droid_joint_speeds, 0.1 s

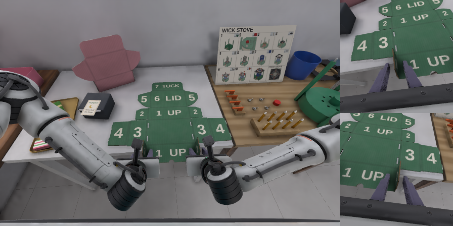R joints 66 33 -117 131 10 -89 111, 378 -111 27, 63 3 -78, 5 -100 0, 40. L joints 81 17 -131 130 22 -91 133, 370 100 28, 63 4 -77, 4 -100 -1, 40. Torso joints 386. Base. Head 0 52. Camera 146 -1 569, 62 0 -78, 0 -100 0

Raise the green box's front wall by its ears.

[-0.05, 0.05, -0.09, 0.00, -0.25, 0.03, 0.10, 1.00, -0.20, 0.00, 0.03, -0.08, -0.25, -0.17, -0.11, 1.00, -0.003, 0.000, 0.000, 0.00, 0.00, 0.00]
